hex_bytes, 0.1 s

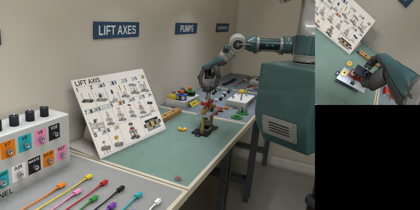R 246 289 1383, 0 100 -6, -88 3 47, 39, tips 15 20 125, 24 73 126, 6 74 126, -10 41 66, -21 39 60. Base. Camera 504, 1 27 96, 100 -5 0

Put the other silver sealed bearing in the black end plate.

8077FB77C800800800987800800800800800800800800800800800800800800800800800800
